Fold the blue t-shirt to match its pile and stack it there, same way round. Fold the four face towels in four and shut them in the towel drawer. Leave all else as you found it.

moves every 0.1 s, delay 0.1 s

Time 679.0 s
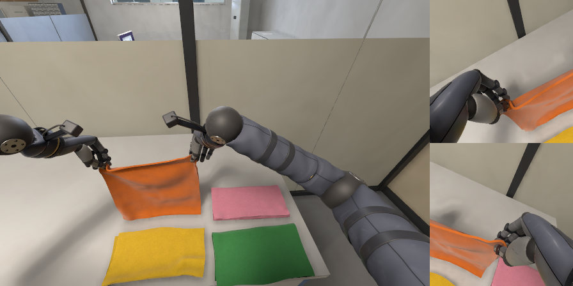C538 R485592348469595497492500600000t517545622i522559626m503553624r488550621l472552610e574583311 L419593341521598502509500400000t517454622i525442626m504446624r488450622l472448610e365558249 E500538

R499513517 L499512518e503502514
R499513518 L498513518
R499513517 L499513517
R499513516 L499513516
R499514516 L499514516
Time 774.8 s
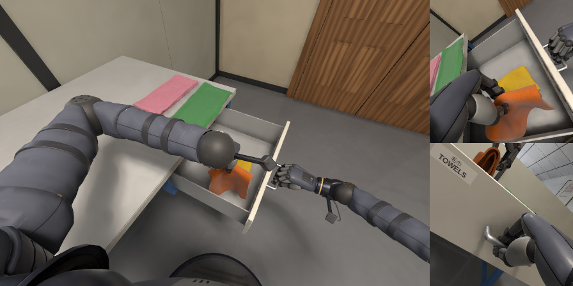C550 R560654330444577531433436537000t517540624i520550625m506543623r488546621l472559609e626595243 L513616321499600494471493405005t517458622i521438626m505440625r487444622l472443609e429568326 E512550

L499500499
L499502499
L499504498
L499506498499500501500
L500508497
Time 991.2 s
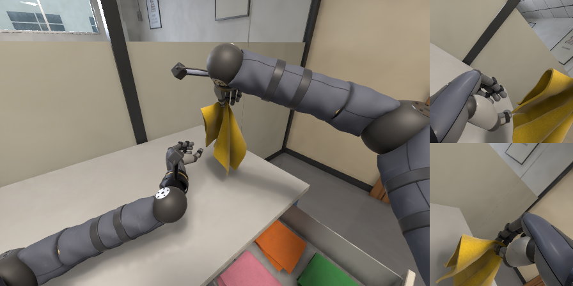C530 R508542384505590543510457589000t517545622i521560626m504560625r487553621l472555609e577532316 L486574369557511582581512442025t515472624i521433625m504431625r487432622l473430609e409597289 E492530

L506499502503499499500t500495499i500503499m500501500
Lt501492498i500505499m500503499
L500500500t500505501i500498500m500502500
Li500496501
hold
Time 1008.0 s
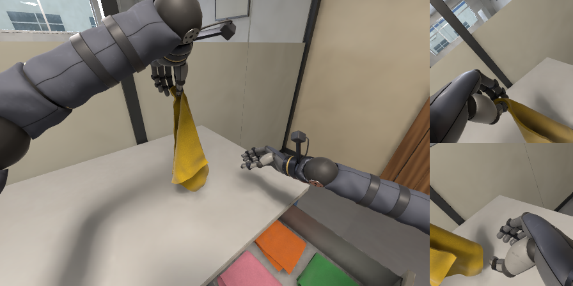C530 R527586369411542518520500598036t515522624i521573625m504573625r487573622l472575609e626573284 L476530371493595531543531415000t517454621i523441625m504444625r487447622l472445609e427526297 E492530

hold
hold
hold
hold
hold
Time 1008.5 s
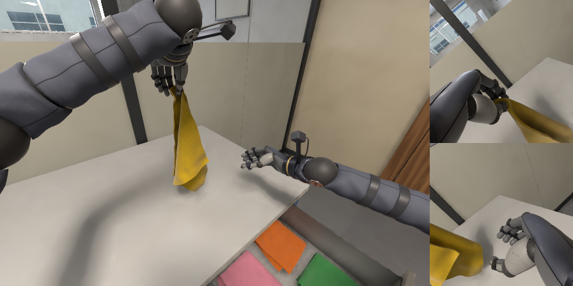C530 R527586369411542518520500598036t515522624i521573625m504573625r487573622l472575609e626573284 L476530371493595531543531415000t517454621i523441625m504444625r487447622l472445609e427526297 E492530

hold
hold
hold
hold
hold
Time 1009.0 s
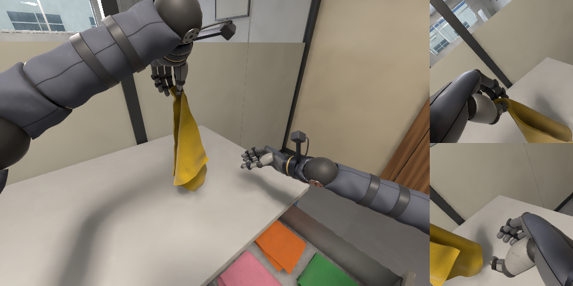C530 R527586369411542518520500598036t515522624i521573625m504573625r487573622l472575609e626573284 L476530371493595531543531415000t517454621i523441625m504444625r487447622l472445609e427526297 E492530

hold
hold
hold
hold
hold
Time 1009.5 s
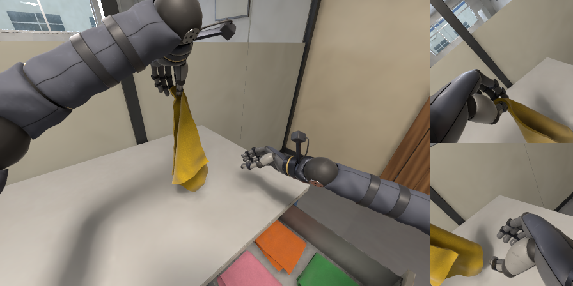C530 R527586369411542518520500598036t515522624i521573625m504573625r487573622l472575609e626573284 L476530371493595531543531415000t517454621i523441625m504444625r487447622l472445609e427526297 E492530

hold
hold
hold
hold
hold
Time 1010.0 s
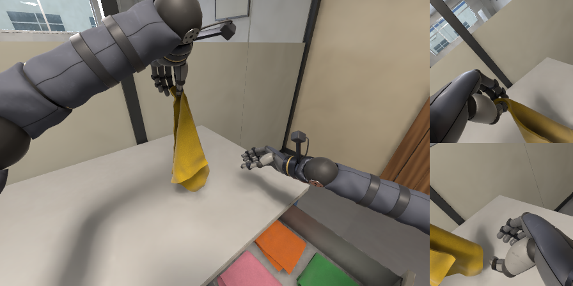C530 R527586369411542518520500598036t515522624i521573625m504573625r487573622l472575609e626573284 L476530371493595531543531415000t517454621i523441625m504444625r487447622l472445609e427526297 E492530

hold
R499500501500498500500
R497500503500496501500
R496500505500494503500
R495499506500491503500
R493499506500490503500
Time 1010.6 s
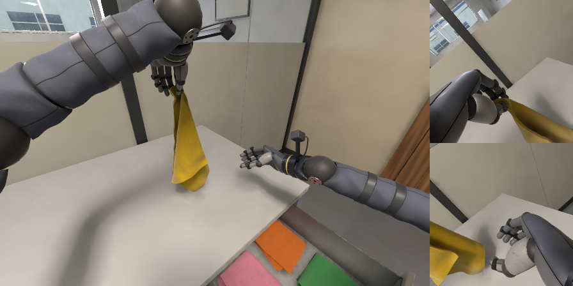C530 R526586370409540513515501599036t515522624i521573625m504573625r487573622l472575609e625573285 L476530371493595531543531415000t517454621i523441625m504444625r487447622l472445609e427526297 E492530

R492498507501489504500
R491498507500489505500
R490498507500488505500
R488499505500486505500
R487498505500486506500
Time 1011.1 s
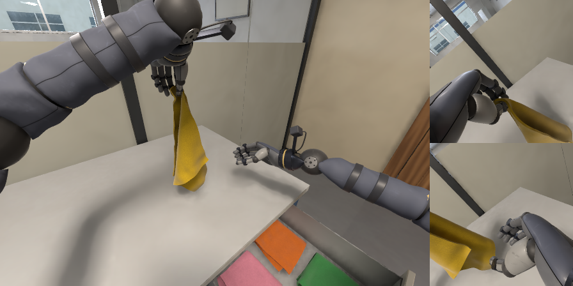C530 R521585373406533494494501600036t515522624i521573625m504573625r487573622l472575609e621574291 L476530371492595531543531415000t517454621i523441625m504444625r487447622l472445609e427526298 E492530

R487498505499487506500
R486498504499487506500
R485498502499487506500
R485497502498487506500
R484497501498487505500
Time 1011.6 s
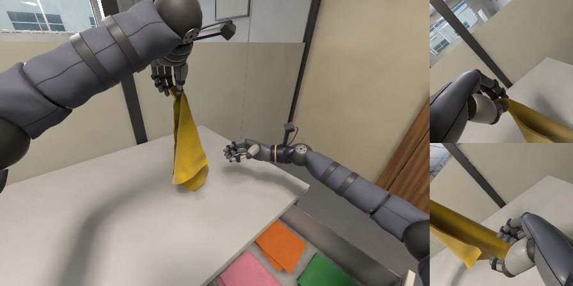C530 R513584374408522469468500595036t515522624i521573625m504573625r487573622l472575609e609586299 L476530371492595531543531415000t517454621i523441625m504444625r487447622l472445609e427526297 E492530

R482498499498487505500
R482498498497488505500
R484498498497490505500
R488498498498492504500
R491498498499494502500
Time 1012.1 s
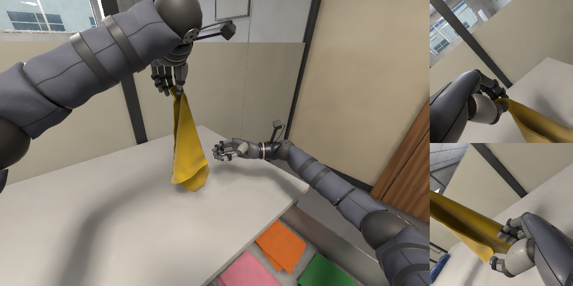C530 R505582373416511447447500585036t515522624i521573625m504573625r487573622l472575609e595590308 L476530371492595531543531415000t517454621i523441625m504444625r487447622l472445609e427526297 E492530

R495499499499497501500
R498500499
hold
hold
hold
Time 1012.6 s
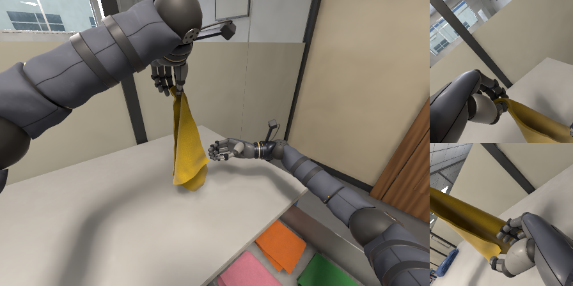C530 R502582372419508442442500582036t515522624i521573625m504573625r487573622l472575609e591591310 L476530371493595531543531415000t517454621i523441625m504444625r487447622l472445609e427526297 E492530

hold
hold
R499500500
hold
hold
R500500500
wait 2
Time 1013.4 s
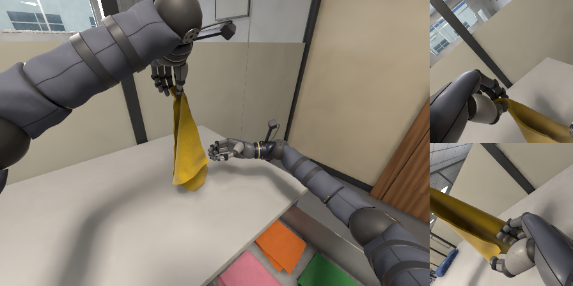C530 R502582372419508443442500582036t515522624i521573625m504573625r487573622l472575609e591591310 L476530371493595531543531415000t517454621i523441625m504444625r487447622l472445609e427526297 E492530

hold
hold
hold
hold
hold
